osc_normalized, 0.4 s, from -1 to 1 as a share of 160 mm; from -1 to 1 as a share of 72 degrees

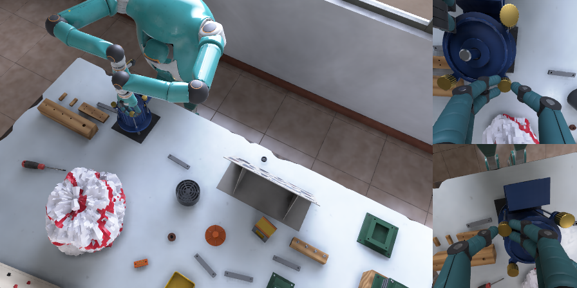R 344 -51 205, 0 -1 -100, 13 99 -1, 17, tips 0 -19 145, 12 15 146, -12 14 146. L 444 49 206, 0 -1 -100, -1 100 -1, 16, tips 0 18 145, 12 -15 146, -12 -15 146. Base. Camera 1022 740 1529, -42 -19 -89, -48 88 4

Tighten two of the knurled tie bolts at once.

[-0.003, 0.002, 0.001, -0.001, 0.000, -0.239, 1.00, 0.000, 0.031, -0.012, 0.000, -0.032, -0.011, 0.000, -0.034, -0.009, 0.000, 0.001, 0.003, -0.002, -0.003, -0.243, 0.99, 0.000, -0.021, -0.010, 0.000, 0.032, -0.010, 0.000, 0.024, -0.010, 0.000, 0.000, 0.000]
